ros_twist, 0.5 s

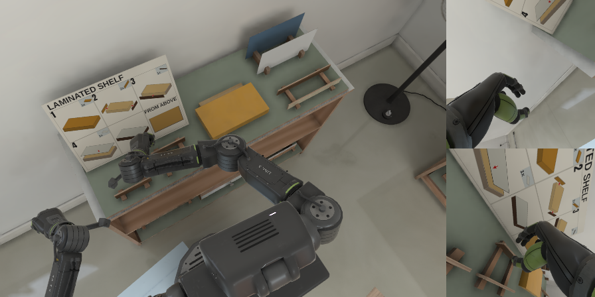R 540 30 102, -1 -52 -85, 100 0 -1, 31, tips 15 24 124, 23 69 125, 6 70 125, -10 40 66, -22 39 60. L 426 415 165, -1 54 -84, -100 0 1, 31, tips 15 -24 124, 23 -69 125, 7 -69 125, -10 -40 66, -21 -39 60. Base. Camera 61 94 1222, 30 -23 -93, -52 -86 5

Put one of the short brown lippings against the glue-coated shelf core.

right_twist: {linear: {x: 0.002, y: 0.000, z: -0.028}, angular: {x: 0.00, y: 0.00, z: 0.00}}
right_gripper: {position: 0.022}
right_thumb: {thumb_x: 0.001, thumb_y: 0.010, thumb_z: -0.001}
right_index: {index_x: 0.000, index_y: -0.010, index_z: 0.000}
right_middle: {middle_x: 0.000, middle_y: -0.009, middle_z: 0.000}
right_ring: {ring_x: 0.000, ring_y: 0.000, ring_z: 0.000}
right_little: {little_x: 0.000, little_y: 0.000, little_z: 0.000}
left_twist: {linear: {x: 0.000, y: 0.001, z: -0.001}, angular: {x: 0.00, y: 0.00, z: 0.00}}
left_gripper: {position: 0.030}
left_thumb: {thumb_x: 0.000, thumb_y: 0.000, thumb_z: 0.000}
left_index: {index_x: 0.000, index_y: 0.000, index_z: 0.000}
left_middle: {middle_x: 0.000, middle_y: 0.000, middle_z: 0.000}
left_ring: {ring_x: 0.000, ring_y: 0.000, ring_z: 0.000}
left_little: {little_x: 0.000, little_y: 0.000, little_z: 0.000}
cmd_vel: {linear: {x: 0.000, y: 0.000}, angular: {z: 0.000}}
